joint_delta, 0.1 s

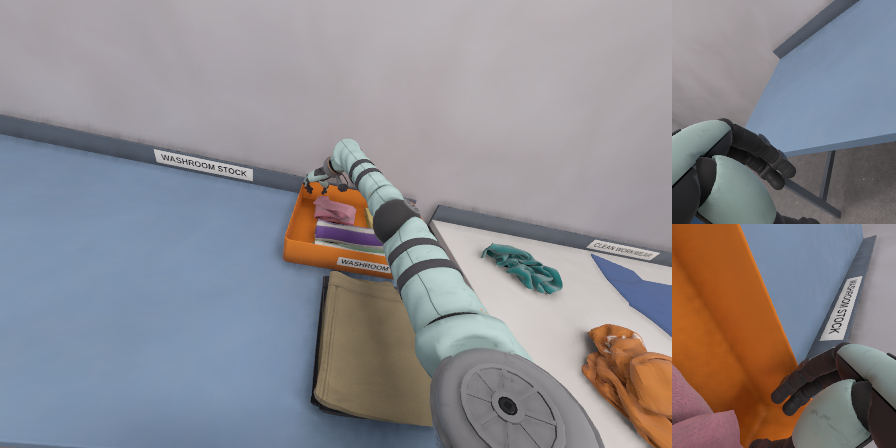R joints 85 64 -41 27 106 -71 -53, 714 -569 883, 21 -42 -88, 79 60 -10, 31, tips 12 18 104, 18 61 105, 3 62 105. L joints 92 121 -62 122 107 -59 49, 500 402 1013, 18 0 -98, -98 1 -18, 36, tips 13 -15 105, 17 -63 105, 3 -63 105. Torso joints 126. Base. Head -46 23. Camera 215 -66 1246, 50 -66 -56, -68 -70 21

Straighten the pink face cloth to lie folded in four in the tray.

R483504484534469527506499t500500500i500500500m500500500 L500500500500500500500501t500500501i500500500m500500500 B500500500
